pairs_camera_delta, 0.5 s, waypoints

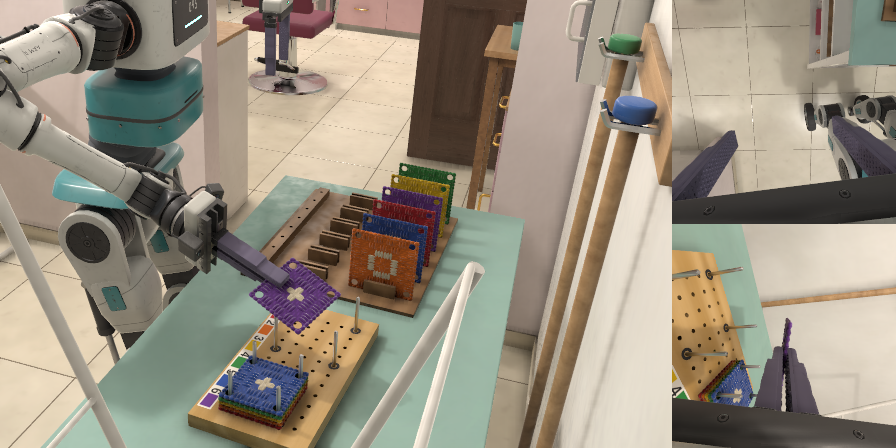R -86 84 1111, 82 50 -28, 14 -65 -75, 5. L -149 -408 1885, -6 88 48, -17 46 -87, 128. Base. Camera 775, 6 -88 -48

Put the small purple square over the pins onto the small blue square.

R: position x=-36 y=+71 z=-47 rotation rx=-15.2 ry=-8.8 rz=-11.8 grip=-5 | L: position x=+0 y=+0 z=+0 rotation rx=+0.0 ry=+0.0 rz=+0.1 | base forward=+0 left=+0 turn_left=+0.0
